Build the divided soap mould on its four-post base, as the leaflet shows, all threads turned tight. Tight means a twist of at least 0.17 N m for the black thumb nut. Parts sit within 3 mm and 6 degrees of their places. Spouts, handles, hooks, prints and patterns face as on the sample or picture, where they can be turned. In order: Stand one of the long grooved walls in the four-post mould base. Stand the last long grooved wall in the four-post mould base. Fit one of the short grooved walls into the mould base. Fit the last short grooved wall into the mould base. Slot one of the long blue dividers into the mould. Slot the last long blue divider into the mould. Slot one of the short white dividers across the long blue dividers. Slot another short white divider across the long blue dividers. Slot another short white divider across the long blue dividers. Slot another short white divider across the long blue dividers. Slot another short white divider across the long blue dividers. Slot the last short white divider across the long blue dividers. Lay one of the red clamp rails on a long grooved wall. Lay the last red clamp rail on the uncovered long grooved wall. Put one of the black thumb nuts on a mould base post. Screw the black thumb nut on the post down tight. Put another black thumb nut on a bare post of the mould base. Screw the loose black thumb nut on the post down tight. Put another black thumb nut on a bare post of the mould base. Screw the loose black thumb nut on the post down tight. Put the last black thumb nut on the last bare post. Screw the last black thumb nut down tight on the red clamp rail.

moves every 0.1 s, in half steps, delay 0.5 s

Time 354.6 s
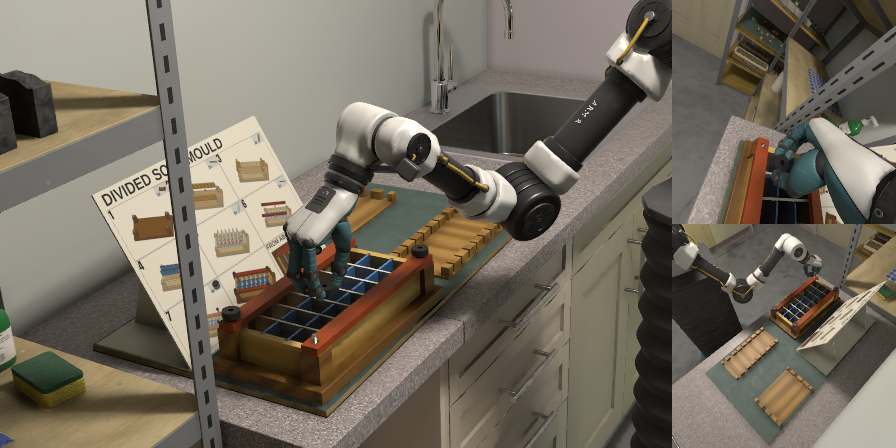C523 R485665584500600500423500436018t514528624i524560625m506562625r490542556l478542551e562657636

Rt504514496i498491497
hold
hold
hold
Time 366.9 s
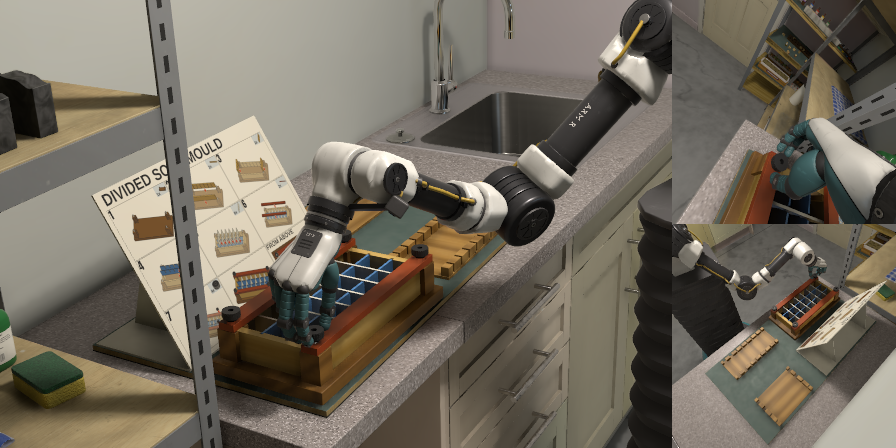C523 R481676573499600502448501414031t515523625i524570625m506569625r490540566l478539559e559657629

Rt500505500i500496500m500495500
R504496500500494500500t500500499i500496500m500495500
R504496500i500495500m500500499
Rt500507499i500499500m500498499r500500499
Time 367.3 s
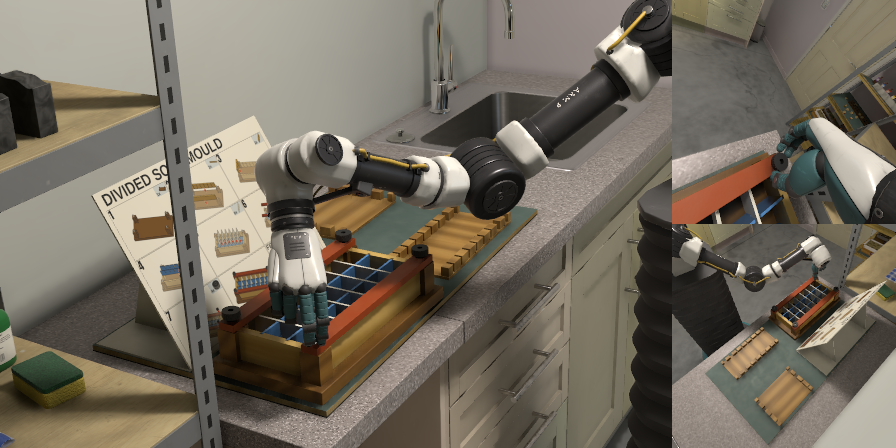C523 R481676573500600501519501402025t515527625i524568625m506567625r490540566l478539559e547644626

R503496501501508502500t500509499r500500497l501501498
R503496501501536502500
R504496500500566500500t500507498i499499499r500500497l501500497
R504496500500590500500i499498499m500497499r500500498l500500498
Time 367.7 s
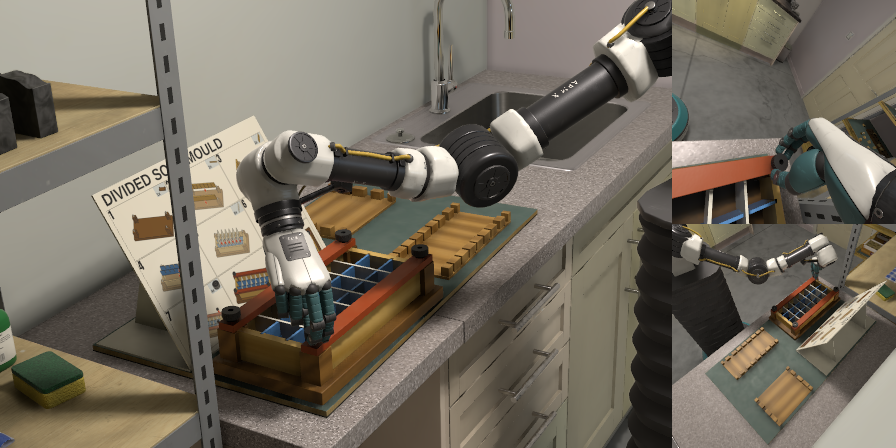C523 R481675573500600500537500407021t516528625i524564626m506563626r490540566l478539559e544636620

R504498500498602501500r500501498l500500498
R504496498498610501500
R504496498498616501500
R502496499500618500500
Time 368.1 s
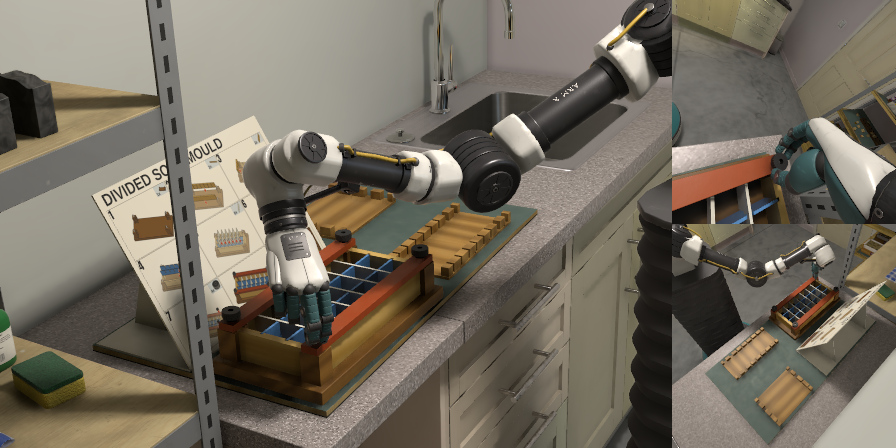C523 R481675573500600501521501402020t515529625i524565626m506564626r490540563l479540557e545639622

R502496499500620500500
R502496499501620502500
R502496499503622501500
R502496499502620499500t502506499
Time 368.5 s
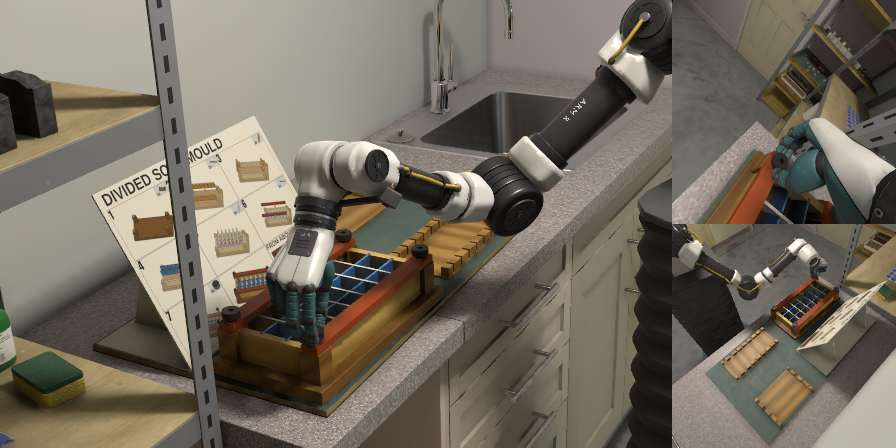C523 R481675573500600500452500412020t515530624i524565625m507564626r491541561l479540555e555654632

R503496501502620499500
R503496501502620499500
R503496501502618499500
R503496501502608499500
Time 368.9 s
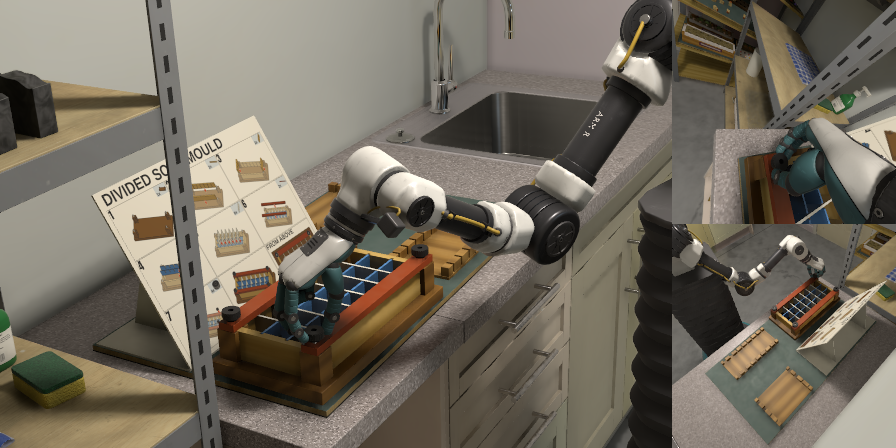C523 R481676573500600499403499476020t515529625i524565625m507563626r491541561l479540555e566661620

R503496501502588499500t501505499m500498499
R503496501502550499500t501502500i500499500m500499500
R503496501502506499500t500499500i500501500m500501500
R503496503502466499500t501497500i500504500m500503500
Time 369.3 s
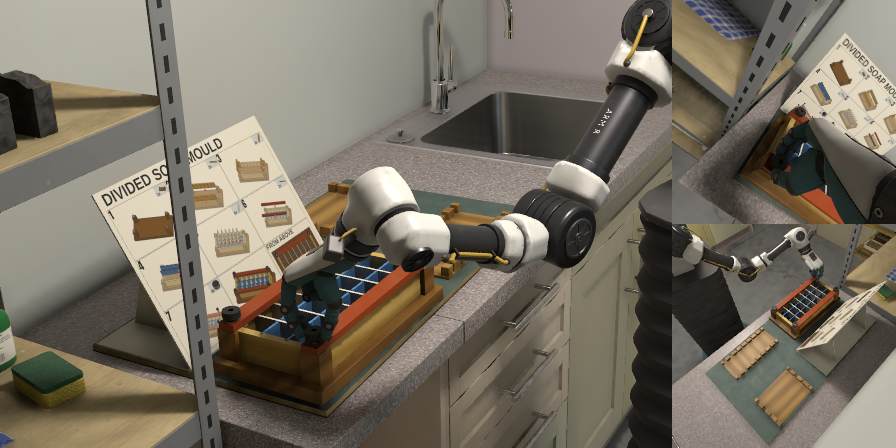C523 R481676573500600499417500556020t516529625i523565625m507563625r491541561l479540555e568655602

R503496501502440499500t501496500i500506500m500505500
R503496501500416500500t500496499i500504500m500507500r500500502l500500502
R504498500499396498500m500504500r500499503
R504498500500386500500t500499500l500499502
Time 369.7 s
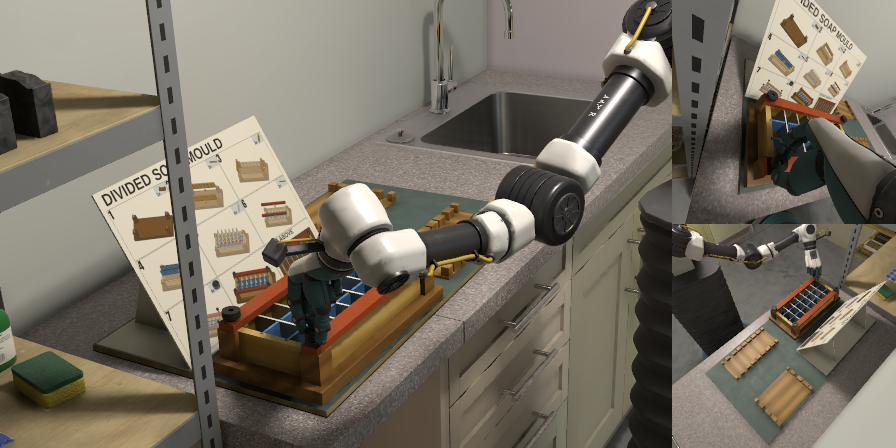C523 R481676573499600500453500588021t515528625i523564625m507563626r491541561l479540555e561642593

R502496499500382500500r499500502l500500502
R502496499500382500500t500501500r499500502
R502494499500380500500r500500502l500500502
R504496498500380500500
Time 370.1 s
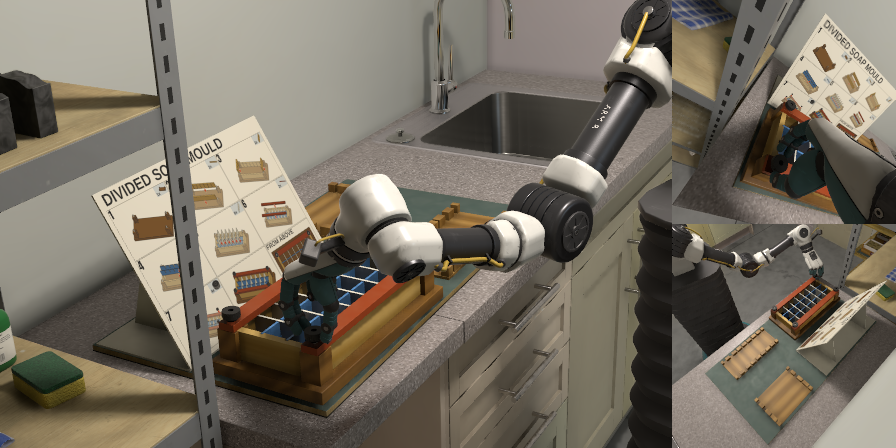C523 R481675573500600500424500565029t515524625i523569625m507568626r491541561l479540556e566651598

R504496498500382500500
R504496498499384498500
R504494498499384498500
R504494498499388498500
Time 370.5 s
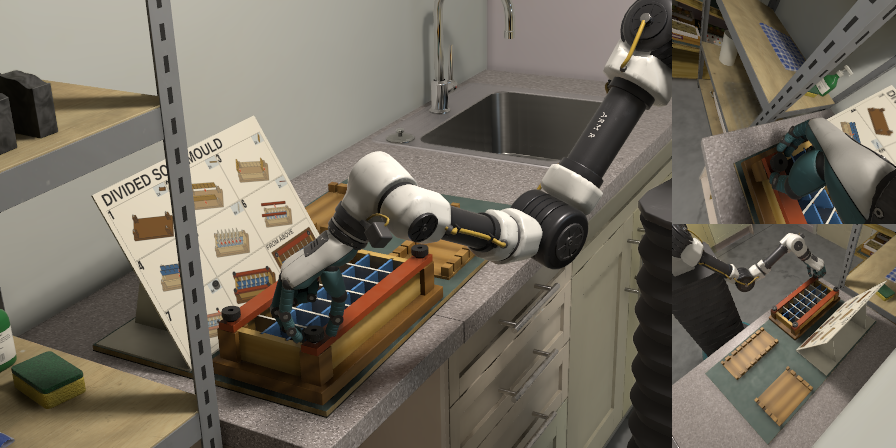C523 R481676574500600501402500479031t515523625i523570625m507570625r490541565l478539559e568660614

R502494499499390498500t500501500i500499500m500498500
R502494499499400498500t500505500i500496500m500495500
R504494500499414498500m500495500
R506494499499442498500t500505500i500495500m500494500
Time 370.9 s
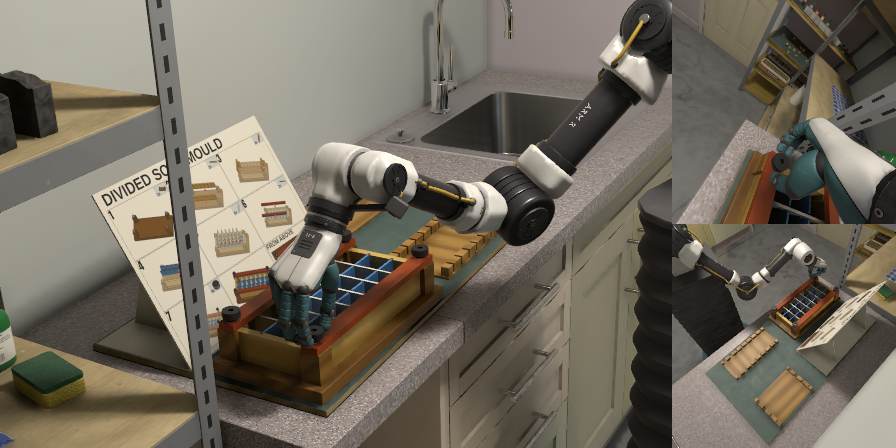C523 R481676573499600501448501414031t515524624i523570625m507570625r490540566l478539560e559657630

R504494500498472501500t499499500i500495500m500494500
Rt499499500i500495500m500494500
Ri500497500m500500499
Rt500507498i500499499m500498498r500500499l501500499
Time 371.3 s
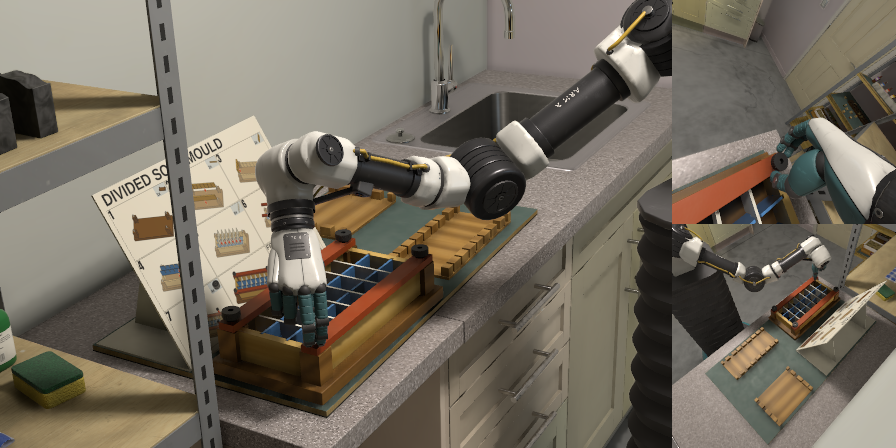C523 R481676573500600501518501402025t515526624i523567625m507567626r490540566l478539560e547644626

R503496503502508499500r500500497l501500498
R503496501502536499500t500506499i500498499m500496499l501500497
R503496501500566500500r500500497
R505496502498590501500r500500497l500501498
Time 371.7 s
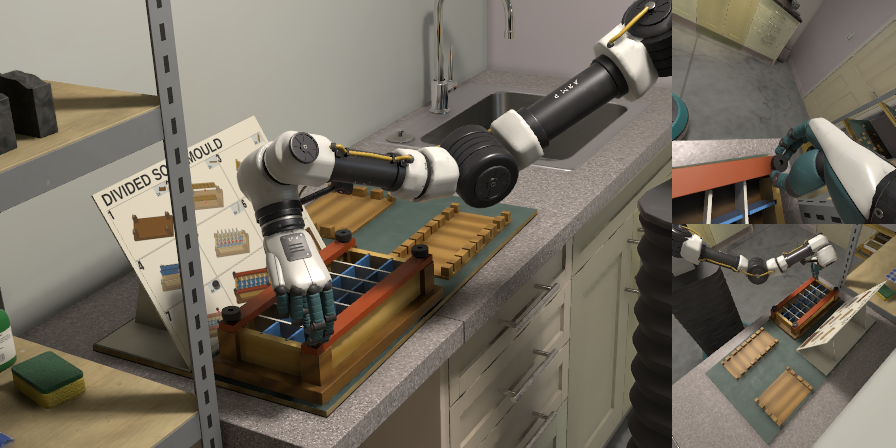C523 R481676573499600500537500407022t515526625i524563626m507562626r490540566l478539560e544636620

R505496502499602503500
R504496500500612500500r499501498l500501499
R502498499500616500500
R502498499500618500500
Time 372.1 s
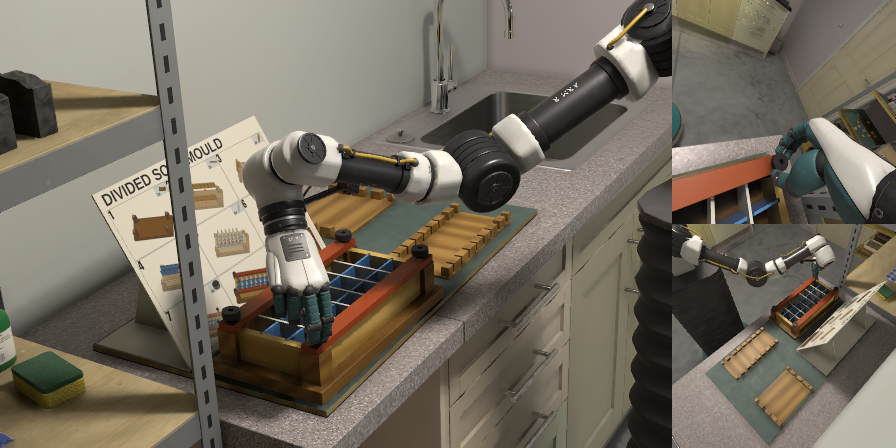C523 R481676573500600501522501402020t515528624i524563625m507563625r490540563l479539557e545639622

R503496501501618502500
R503496501501618502500
R503498501503620501500
R503496501502620499500
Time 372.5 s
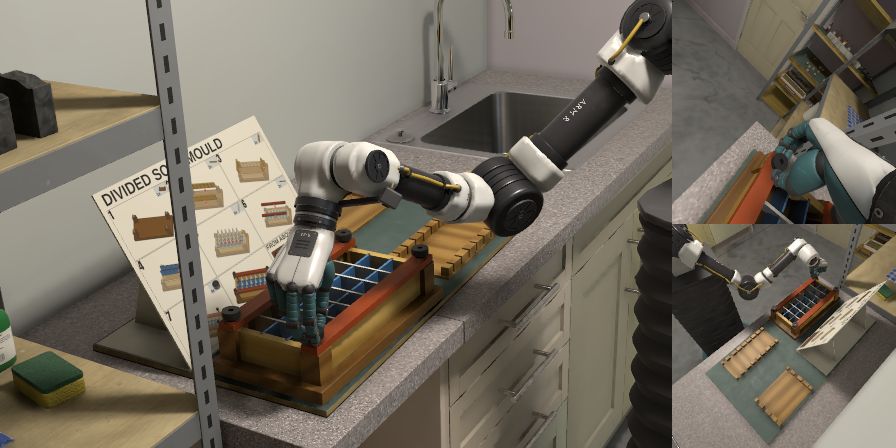C523 R481676573500600500460500408020t515528624i524564625m507563626r490541561l479540556e555654632

R504496500502620499500
R503496501503618501500
R503496501503618501500
R503496501501608502500
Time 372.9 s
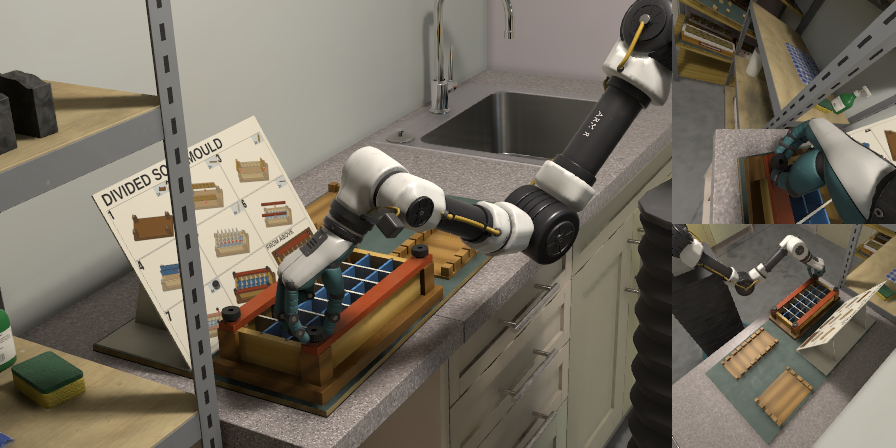C523 R481676574500600499406500466020t515528624i524563625m507563626r490541561l479540555e566661620

R504496500501588502500t501505499
Rt501502500i500499500m500499500
R503496501500504500500t500499500i500501500m500501500
R503496501500466500500t500497500i500503500m500503500
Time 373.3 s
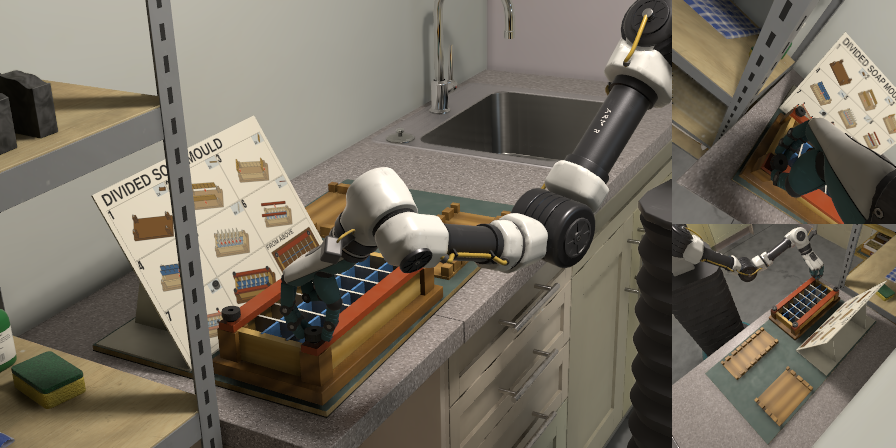C523 R481676574500600500417500556020t515527625i524563625m507562626r490541561l479540555e568655602

R503496501500440500500t500495500i500506500m500505500
R503498501500414500500m500505500
R502498499500394500500t500499500m500505500r500500502l500500502
R502496499500384500500r500499503l500499503
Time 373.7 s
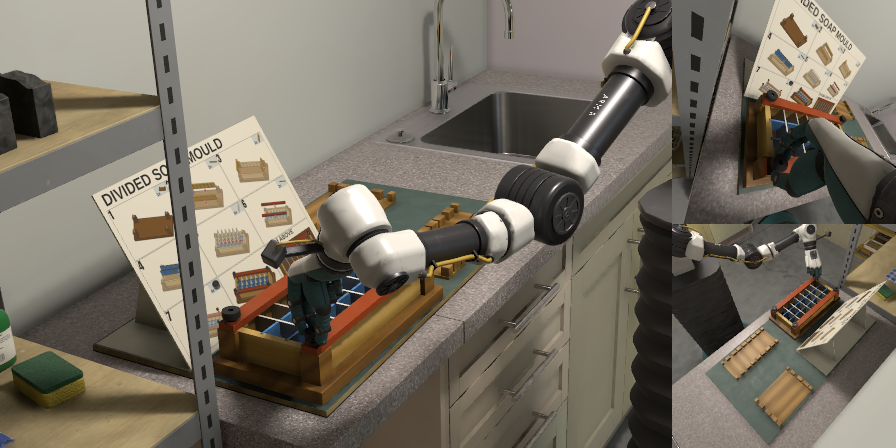C523 R481676574500600501453499588021t515527625i524563625m507562626r490541561l479540555e561641593

R504494498500382500500t500502500
R504496500500382500500r500499503l501499502
R504496498500382500500r500500502
R502496499500382500500r500500502
